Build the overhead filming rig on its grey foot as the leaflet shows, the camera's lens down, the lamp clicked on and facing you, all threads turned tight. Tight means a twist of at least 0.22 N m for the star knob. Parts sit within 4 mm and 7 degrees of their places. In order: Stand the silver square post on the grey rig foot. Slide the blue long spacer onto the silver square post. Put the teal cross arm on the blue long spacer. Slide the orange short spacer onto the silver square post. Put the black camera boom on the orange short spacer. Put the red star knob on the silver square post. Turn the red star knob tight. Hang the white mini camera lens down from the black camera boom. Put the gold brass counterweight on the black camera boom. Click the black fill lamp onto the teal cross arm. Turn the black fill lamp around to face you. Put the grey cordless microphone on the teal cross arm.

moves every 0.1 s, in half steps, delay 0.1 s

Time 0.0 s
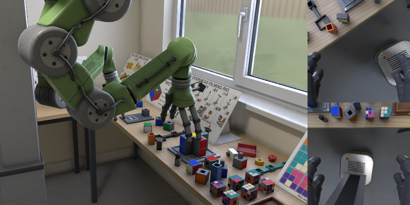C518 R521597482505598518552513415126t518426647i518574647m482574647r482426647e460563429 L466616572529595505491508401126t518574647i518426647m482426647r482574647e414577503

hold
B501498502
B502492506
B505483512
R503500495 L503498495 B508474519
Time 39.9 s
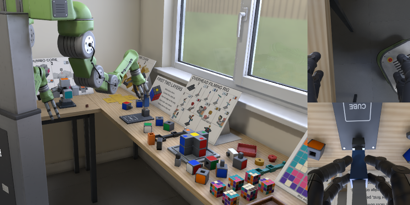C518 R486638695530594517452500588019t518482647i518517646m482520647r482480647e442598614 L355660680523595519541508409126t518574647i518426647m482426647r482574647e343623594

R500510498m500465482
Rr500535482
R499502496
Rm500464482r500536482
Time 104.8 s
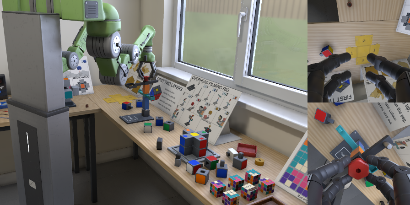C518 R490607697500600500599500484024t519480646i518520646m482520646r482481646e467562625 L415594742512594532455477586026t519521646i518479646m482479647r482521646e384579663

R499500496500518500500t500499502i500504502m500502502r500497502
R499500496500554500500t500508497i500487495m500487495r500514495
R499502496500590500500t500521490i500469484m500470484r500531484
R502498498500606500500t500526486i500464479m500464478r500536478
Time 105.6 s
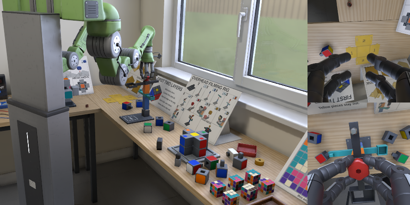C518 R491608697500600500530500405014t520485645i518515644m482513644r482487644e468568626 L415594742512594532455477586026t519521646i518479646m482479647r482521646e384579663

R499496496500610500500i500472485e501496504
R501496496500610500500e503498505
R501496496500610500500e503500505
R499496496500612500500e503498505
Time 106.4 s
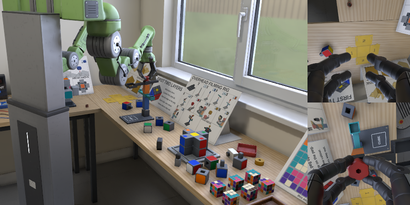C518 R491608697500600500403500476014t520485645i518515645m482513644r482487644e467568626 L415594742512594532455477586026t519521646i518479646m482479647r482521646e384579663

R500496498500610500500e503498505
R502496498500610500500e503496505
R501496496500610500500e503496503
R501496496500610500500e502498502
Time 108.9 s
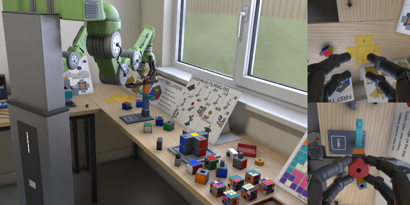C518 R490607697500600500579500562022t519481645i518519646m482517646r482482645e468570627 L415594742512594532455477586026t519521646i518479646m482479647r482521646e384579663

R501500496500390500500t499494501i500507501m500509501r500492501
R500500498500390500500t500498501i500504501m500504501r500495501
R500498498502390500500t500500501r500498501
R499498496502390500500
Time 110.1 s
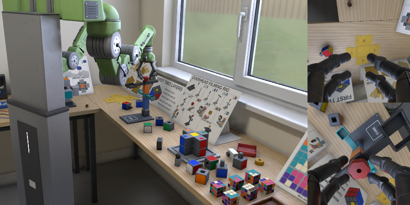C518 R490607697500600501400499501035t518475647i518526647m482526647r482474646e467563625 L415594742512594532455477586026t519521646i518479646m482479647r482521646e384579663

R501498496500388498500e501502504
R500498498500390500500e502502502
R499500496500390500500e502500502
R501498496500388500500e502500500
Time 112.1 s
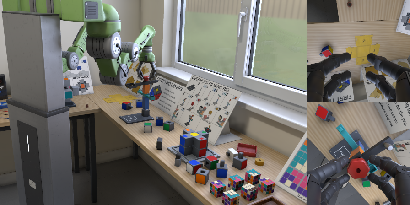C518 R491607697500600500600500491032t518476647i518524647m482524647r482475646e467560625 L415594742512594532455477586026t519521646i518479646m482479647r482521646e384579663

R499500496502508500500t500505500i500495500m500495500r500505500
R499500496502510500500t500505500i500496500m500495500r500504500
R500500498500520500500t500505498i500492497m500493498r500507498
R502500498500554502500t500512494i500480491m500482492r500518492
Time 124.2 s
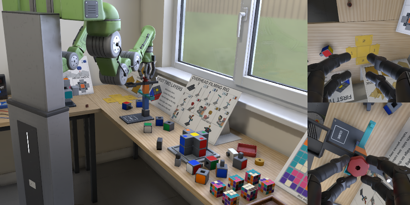C518 R491607697499600500557500582027t520478646i518521646m482511643r482488644e468571627 L415594742512594532455477586026t519521646i518479646m482479647r482521646e384579663

R514464480500496498500t499484501i500517501m500522503r500475502
R528472461500494498500t499483501i500518501m500522502r500477502
R544494439499490496500t499491500i500512500m500516501
R557514424499486494500i500506500
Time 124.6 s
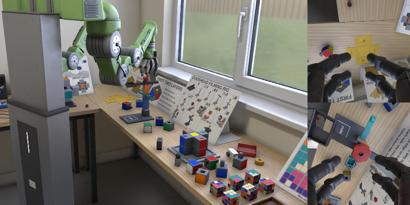C518 R495601691500600501554499584062t519460647i518538647m482535646r482463646e469566625 L415594742512594532455477586026t519521646i518479646m482479647r482521646e384579663

R563526416496484493500
R565528416496484493500
R565530416496484493500
R565530416496484493500
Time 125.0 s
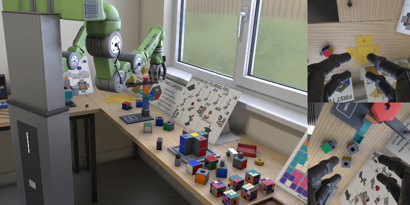C518 R509606674505600500544498590067t518459646i518541647m482541646r482459647e471571613 L415594742512594532455477586026t519521646i518479646m482479647r482521646e384579663

R565528416496482493500
R563528416496482493500
R563530416494484493500
R563530416494484493500
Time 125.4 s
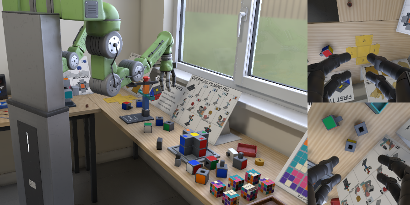C518 R523612657510599499533497595067t518459646i518541647m482541646r482459647e473578601 L415594742512594532455477586026t519521646i518479646m482479647r482521646e384579663

R564528418496484493500
R564528418496484493500
R563528416494484491500
R561528417494484491500
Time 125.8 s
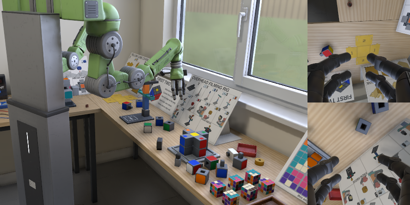C518 R537618640515599498521498598067t518459646i518541647m482541646r482459647e474584592 L415594742512594532455477586026t519521646i518479646m482479647r482521646e384579663

R562528419494484493500
R562528419494484493500
R562528419494484491500
R562526419496484491500
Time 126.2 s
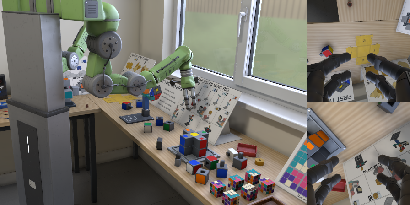C518 R550625622521598497509501600067t518459646i518541647m482541646r482459647e476589586 L415594742512594532455477586026t519521646i518479646m482479647r482521646e384579663

R561526417496484493500
R562526419494484493500
R562526419494486491500
R564526418494486491500
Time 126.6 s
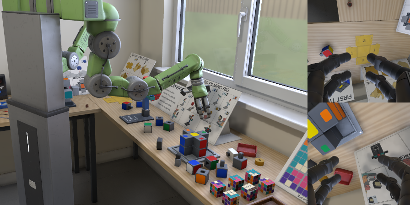C518 R564631605526597496497505600067t518459646i518541647m482541646r482459647e479593580 L415594742512594532455477586026t519521646i518479646m482479647r482521646e384579663

R564526418494484491500
R562528419492484492500
R560528419492484492500
R560526421494486491500
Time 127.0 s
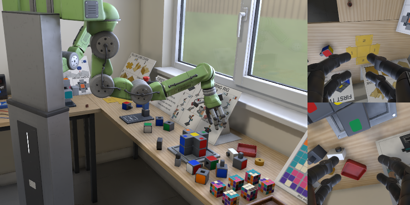C518 R578637588531595495485510598067t518459646i518541647m482541646r482459647e485595575 L415594742512594532455477586026t519521646i518479646m482479647r482521646e384579663

R559530425494486493500
R553534435494486493500
R540536458
R525534482497496497500
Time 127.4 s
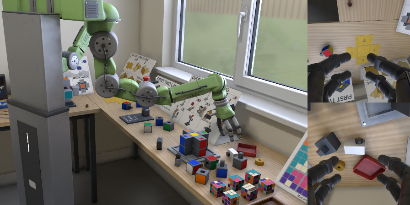C518 R591644573535593495476514596067t518459646i518541647m482541646r482459647e492596570 L415594742512594532455477586026t519521646i518479646m482479647r482521646e384579663

R510520498
Re496492501
hold
hold
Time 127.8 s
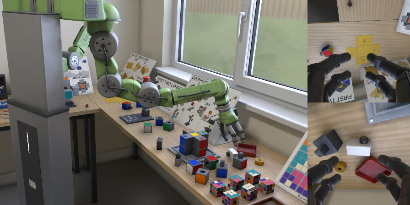C518 R593648572536593494475515596067t518459646i518541647m482541646r482459647e494597570 L415594742512594532455476586026t519521646i518479646m482479647r482521646e384579663

hold
hold
R498498500
R497498503
hold
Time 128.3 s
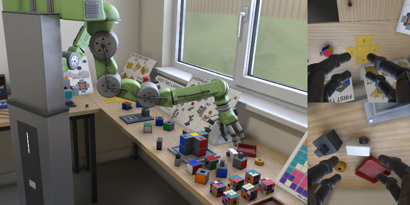C518 R593648572536593494475515596067t518459646i518541647m482541646r482459647e494596570 L415594742512594532455476586026t519521646i518479646m482479647r482521646e384579663

hold
hold
R506516499500500498500
R514536499
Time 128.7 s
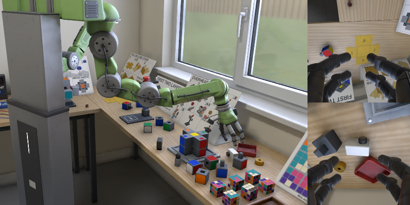C518 R593648572536593494475516596067t518459646i518541647m482541646r482459647e493596570 L415594742512594532455476586026t519521646i518479646m482479647r482521646e384579663

R516548498
R518548498
R514540497
R510528498
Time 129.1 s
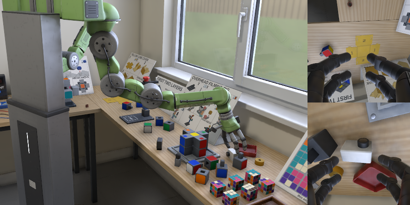C518 R597658572536593494475516596067t518459646i518541647m482541646r482459647e497598570 L415594742512594532455476586026t519521646i518479646m482479647r482521646e384579663

R504514499
R500502498
hold
hold
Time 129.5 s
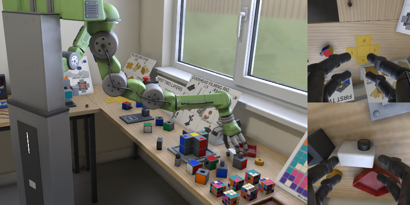C518 R598661572537593494475516596067t518459646i518541647m482541646r482459647e498598570 L415594742512594532455476586026t519521646i518479646m482479647r482521646e384579663

R498500500t500503500i500497500m500497500r500503500
R500502498t500508500i500492500m500495500r500508500
Rt500505500i500495500m500495500r500505500
Rt500505500i500495500m500495500r500505500
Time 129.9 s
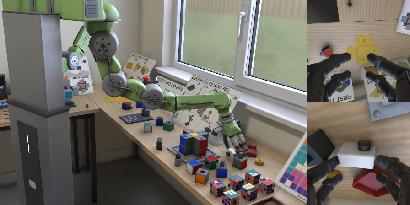C518 R598662572537593494475516596057t518463646i518537647m482538646r482463647e498598570 L415594742512594532455476586026t519521646i518479646m482479647r482521646e384579663

Rt500505500i500495500m500495500r500505500
Rt501500500i500499500m500495500
Rt500505499i500491499m500493499r500507499
R498498500t500514497i500478495m500481496r500519495
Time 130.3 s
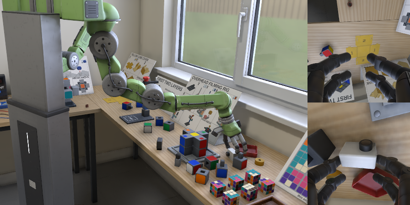C518 R598662572537593494475516596055t518465647i518536647m482533646r482468647e498598570 L415594742512594532455476586026t519521646i518479646m482479647r482521646e384579663

R498492500t500523493i500467489m500471490r500529489
R498476500t500522494i500469490m500477492r500522492
R497456503502498498500t500520495i500473492m500492497r500508498
R487436515503498493500t500515497i500479495m500507504r500493504
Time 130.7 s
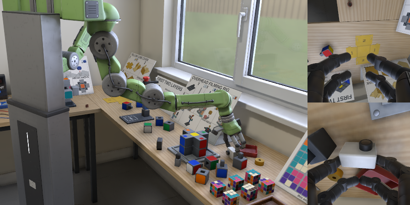C518 R598659572537593494475516596051t518467646i518533647m482507639r482494638e498598570 L415594742512594532455476586026t519521646i518479646m482479647r482521646e384579663

R478426531504500489500t500512499i500483497m500512506r500488506
R467426554506500482500t500510499i500487498m500513505r500487505
R458430571507500478500t500508499i500489498m500511503r500489503
R454434578507498476500t500506499i500491499m500508502r500492502
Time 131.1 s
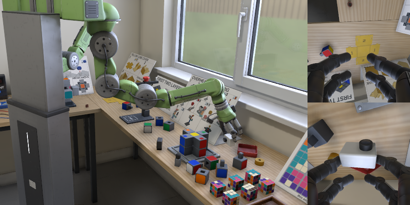C518 R594644580547588498476515596052t518467647i518534647m482519645r482481644e490599571 L415594742512594532455476586026t519521646i518479646m482479647r482521646e384579663

R454434580509498475500i500492499m500506501r500494501
R454436580509498475500t500505499i500493499m500505501r500495501
R454436580509498475500
R454436578509498477500t500504499i500493499m500503500r500497500
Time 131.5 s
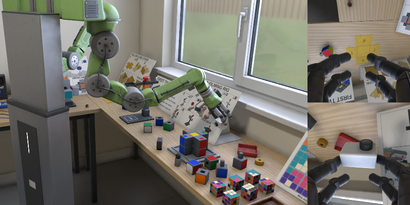C518 R584630597562578503478514597053t518467647i518535647m482527646r482474646e476603574 L415594742512594532455476586026t519521646i518479646m482479647r482521646e384579663

R452436578509498477500r500499500
R448438577509498475500t500506499i500491498m500499499r500501499
R446442578509498475500t500509499i501486498m500494499r500506499
R441444575509498477500t500511498i501483496m500491498r500509498
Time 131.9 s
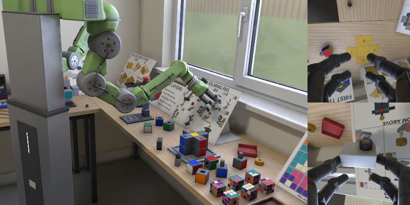C518 R574617614575566508479511597052t518466647i518535647m482528646r482473646e466606576 L415594742512594532455476586026t519521646i518479646m482479647r482521646e384579663

R438444573509498477500
R434448572509498477500t500509499i501487498m500499500r500501500
R431450569509498475500t500507499i501489498m500504501r500496501
R427454568509498475500t500506499i501491499m500506502r500494502
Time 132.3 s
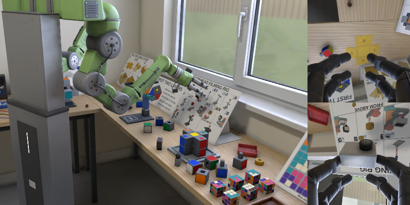C518 R561605630585552513480509598052t518467647i518535647m482521645r482480644e459608576 L415594742512594532455477586026t519521646i518479646m482479647r482521646e384579663

R425458566507498478500t500505499i501492499m500505501r500495501
R422458563507496478500i501493499m500504501r500496501
R417460561509496477500t500504499i501493499m500503500r500497500
R415466560509498477500i501494499m500503500r500497500
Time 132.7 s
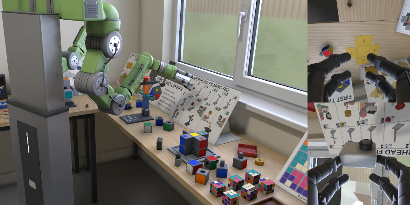C518 R545595645592535517479507598053t518466647i518535647m482527646r482474646e454609575 L415594742512594532455477586026t519521646i518479646m482479647r482521646e384579663

R415468558509498477500i501493499m500501500r500499500
R412470556507496478500t500508499i501489498m500496499r500504499
R410468555507496478500t500511498i501484497m500491498r500509498
R410470555507496478500t500511498i501483497m500491498r500509498
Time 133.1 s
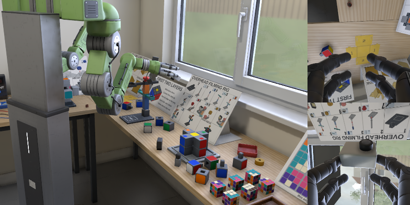C518 R526588657596519521478504597052t518467647i518535647m482527646r482474645e451611577 L415594742512594532455477586026t519521646i518479646m482479647r482521646e384579663

R410472557507498478500t500509498i501486497m500496499r500504499
R410474555507498478500t500507499i501488498m500502501r500498501
R410478555507496478500t500506499i501490498m500505501r500495501
R407484553507496478500t500505499i501492498m500506501r500494501
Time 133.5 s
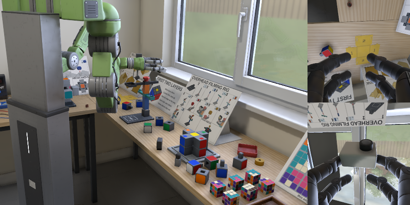C518 R506581670597502523477502597052t518467647i518535647m482522645r482479645e448611584 L415594742512594532455477586026t519521646i518479646m482479647r482521646e384579663

R405492550507496478500t500505499i501493499m500505501r500495501
R403504544507496478500t500504499i501493499m500504501r500496501
R402516540507496478500t500505499i501492499m500501500r500499500
R406538529507496478500t500507499i501489499m500498500r500502500
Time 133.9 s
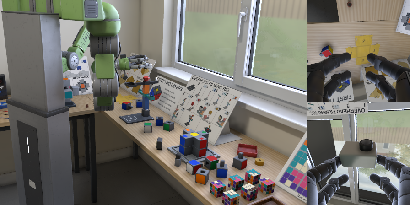C518 R485580680595484526474500597053t518466647i518535647m482528646r482473646e443612591 L415594742512594532455477586026t519521646i518479646m482479647r482521646e384579663

R414558517508496480500t500509499i501487498m500495499r500505499
R426572508506496480500i501486497m500495499r500505499
R440574505506496482500i501488498m500498500r500502500
R464566502503498487500t500507498i501490498m500501500r500499500
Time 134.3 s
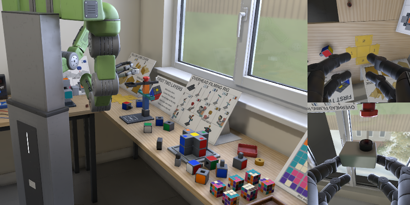C518 R467592684591469527471499596052t518467647i518535647m482523645r482477645e437614595 L415594742512594532455477586026t519521646i518479646m482479647r482521646e384579663

R485550499t500506499i501492499m500504501r500496501
R500528498t500505499i502493499m500504501r500496501
Rt500504499i502493499m500504501r500496501
Ri501493499
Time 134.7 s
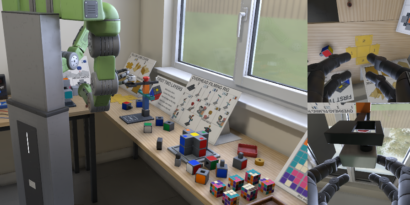C518 R464601685589465528470499595052t518467647i518535647m482527646r482474646e436615596 L415594742512594532455477586026t519521646i518479646m482479647r482521646e384579663

Ri501493499
Rt500507499i501489498m500497499r500503499
Rt500509499i501486498m500494499r500506499
R501500496t500510498i501486497m500494498r500506498
